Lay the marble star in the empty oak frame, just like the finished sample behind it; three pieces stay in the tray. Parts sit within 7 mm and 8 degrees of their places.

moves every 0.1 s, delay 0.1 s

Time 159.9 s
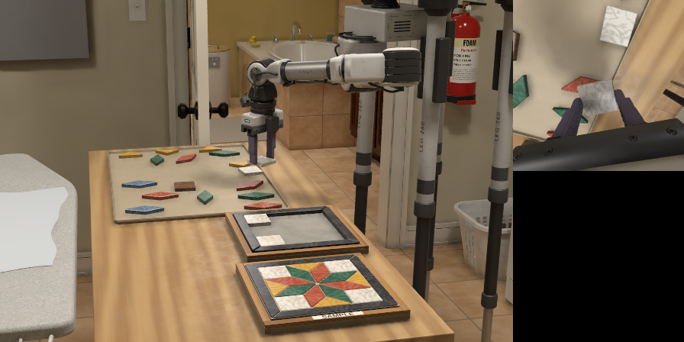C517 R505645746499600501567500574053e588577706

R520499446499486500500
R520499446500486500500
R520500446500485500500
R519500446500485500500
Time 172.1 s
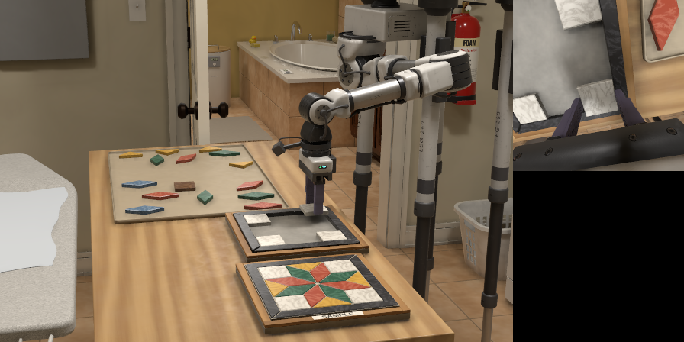C517 R534653679499600501477499597053e617580715

hold
R500502500
R499504500
R499506500
R500507500499501500500
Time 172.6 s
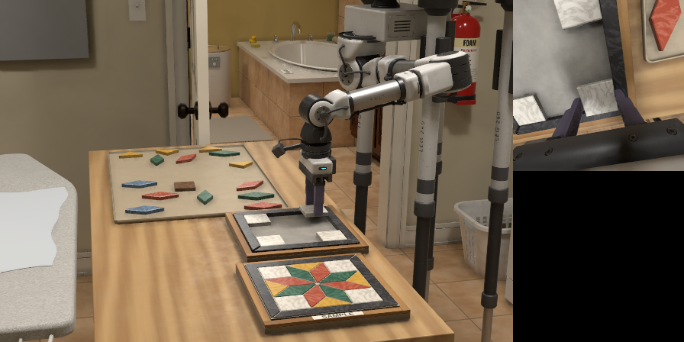C517 R534655679499600501477499597053e616581715

R501506501
R501503502
hold
hold
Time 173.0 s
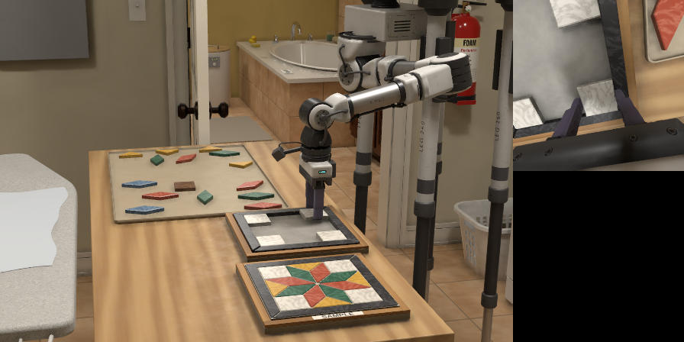C517 R534657680499600500478500598053e617582715

R500500500
hold
hold
R500500500500500500510
R500500500500500500507
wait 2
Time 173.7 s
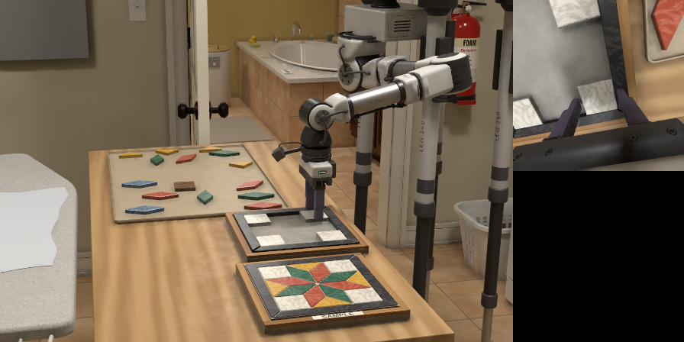C517 R534657680499600500478500598063e617582715

R500497501
R499491504
R495485512
R491481522500499500500
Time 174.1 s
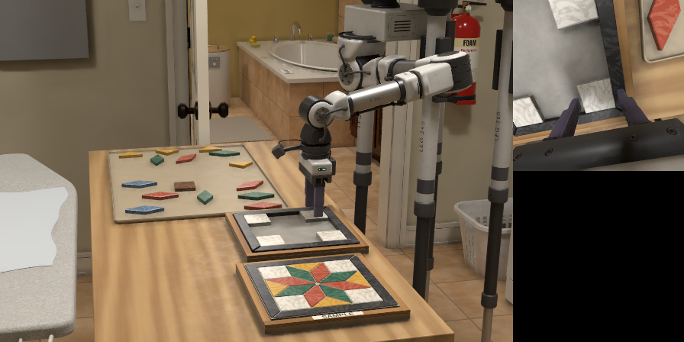C517 R534653682499600500478500598060e617580716

R486482533500499500488
R483484543
R480487549
R479489551
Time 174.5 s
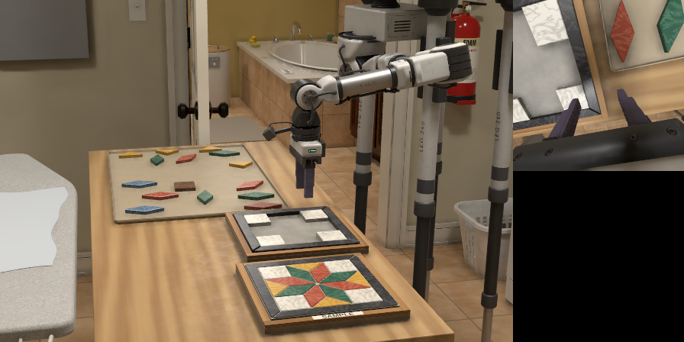C517 R527647698499600500477500597060e616574716

R479491552501499500500e486493495
R479493552
R479495552
R479497552
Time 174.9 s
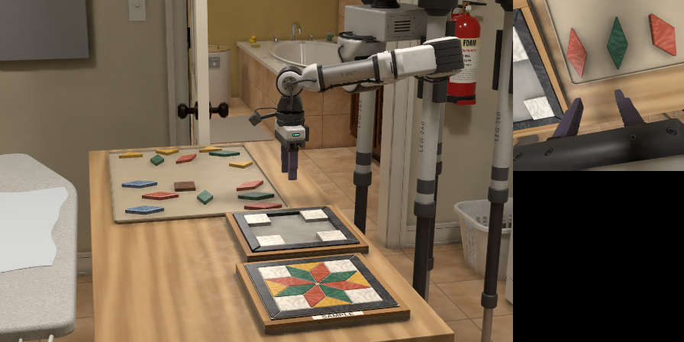C517 R520644716500600500476500597048e611572715

R479498553500499500500
R479498552
R478499552
R478500552
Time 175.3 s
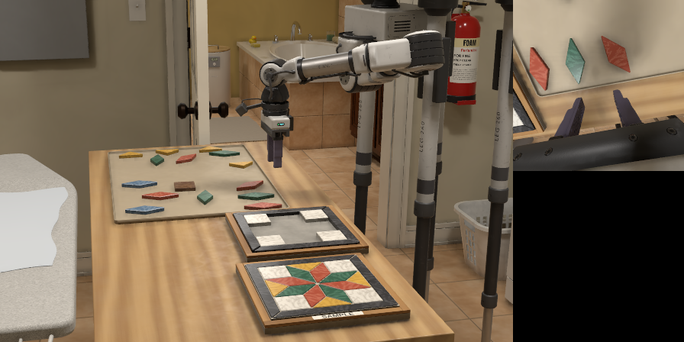C517 R510643740500600500475500597048e594567710

R479501552501499500500
R479502552e447499495
R479503552e443513494
R479505553e439516497
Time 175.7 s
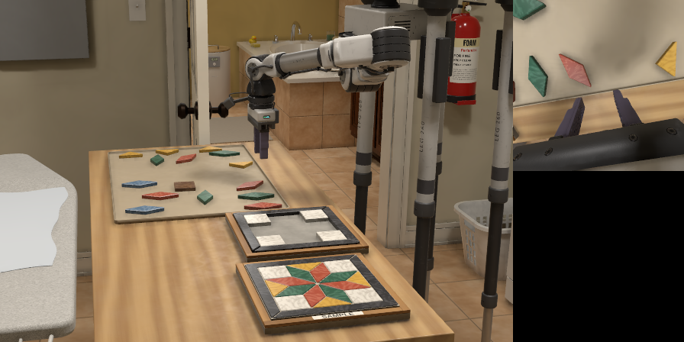C517 R502644761500600500474500597048e573567707

R479507552500499500500e437509503
R480508551e436501511
R481510547e440502515
R484513541
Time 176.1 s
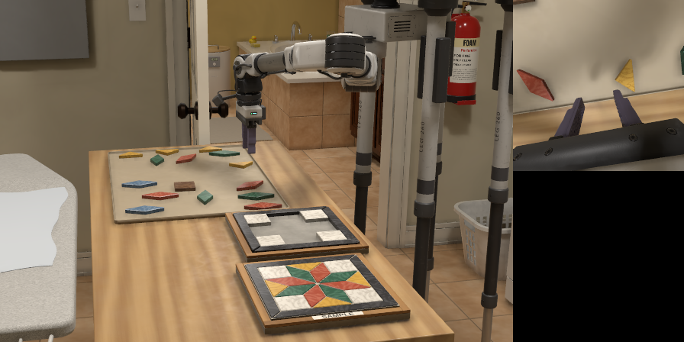C517 R494647782500600500474501596048e547569711

R488514529
R494512516
R498508506
R499504502
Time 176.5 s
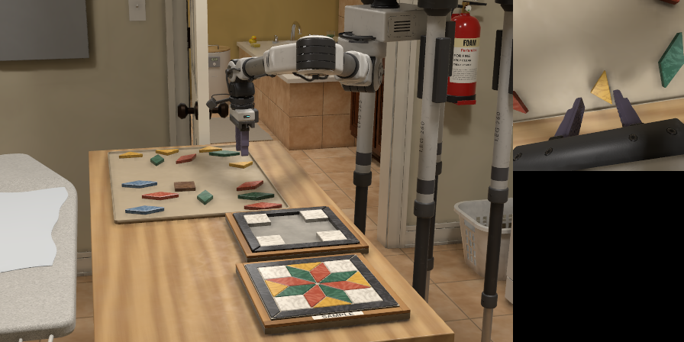C517 R490652790500600500473500596048e536572714

hold
R500500500
hold
hold
R500505500
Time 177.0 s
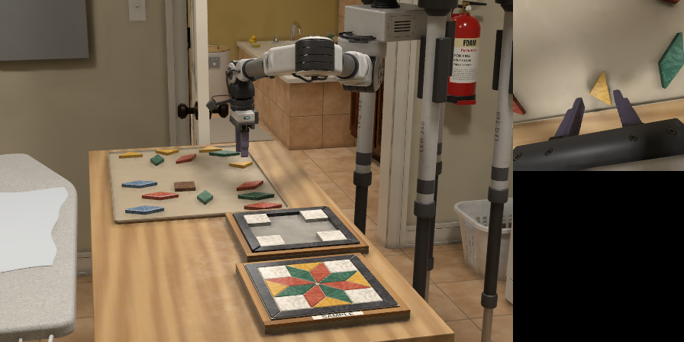C517 R490652790500600500473500596048e536572714

R500511500
R501515500
R500515500
R501513500
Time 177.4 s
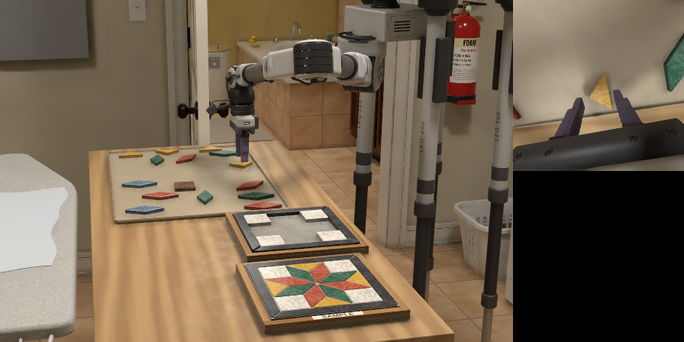C517 R490657790500600500474500596048e535574714

R500510500
R500506500
hold
hold
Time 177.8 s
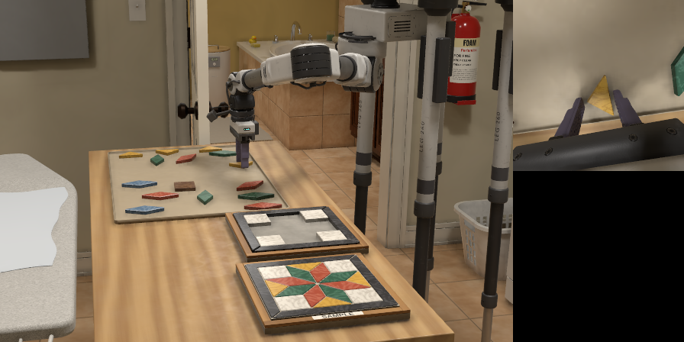C517 R490660790500600500473500596048e534576714

R500500500500501500483
hold
hold
hold
hold
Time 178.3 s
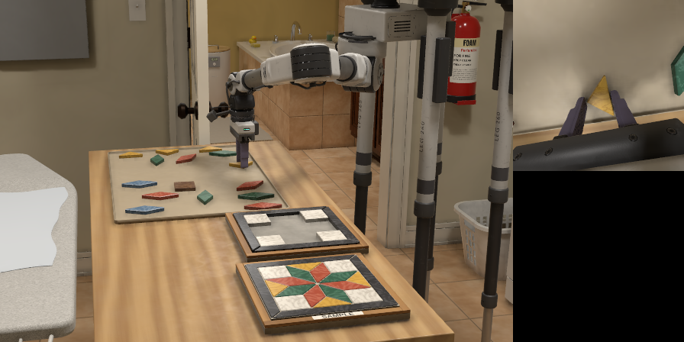C517 R490660790500600500474500597037e534576714

hold
R500500500500500500494
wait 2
R501493498
R501486494
R504480484
R507478474
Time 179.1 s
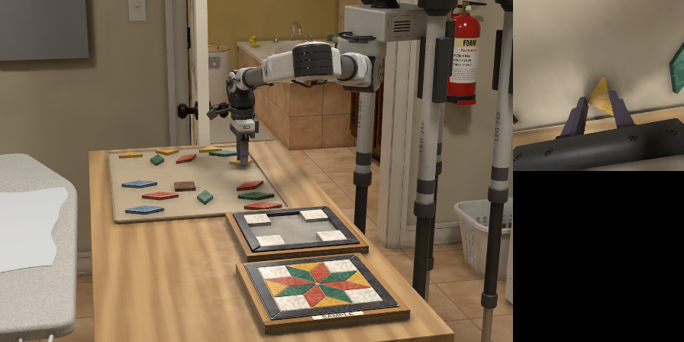C517 R491657788500600500474500597036e538573713

R510479462
R511482454
R512486449
R512489447500501500500
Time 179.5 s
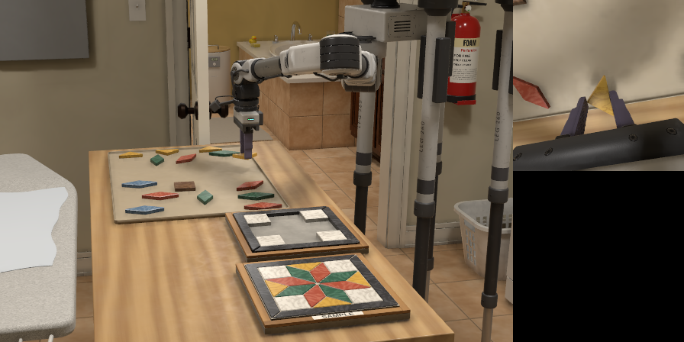C517 R495649773500600500474500597036e559569708

R513491447e555503494
R513494447e551505497
R513495446e546505500
R513497446
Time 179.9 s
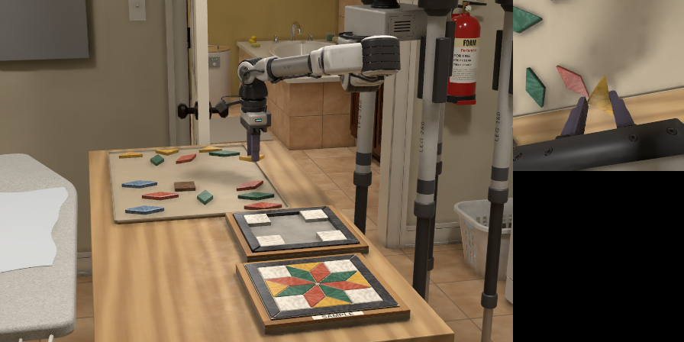C517 R500645751500600501475499597036e580571707

R513498446499501500500
R513499447
R513500447
R513501446
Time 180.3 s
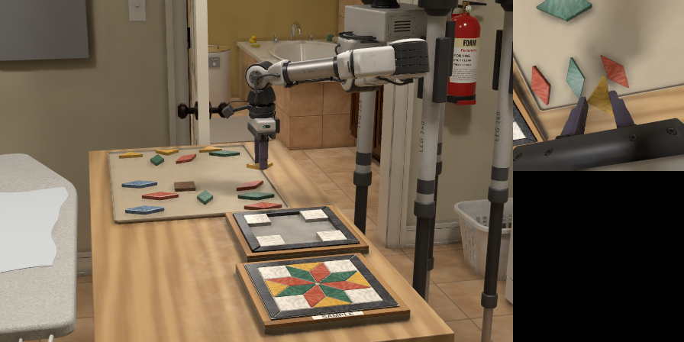C517 R504645732500600500476500597036e591572708

R514502446500501500500
R514502446
R513504447
R513506447
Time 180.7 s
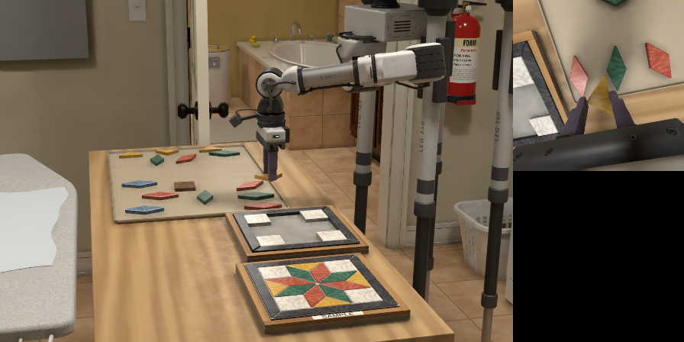C517 R510645710500600501477499597036e601575710

R513508447
R513509448499501500500
R511511455
R509513463
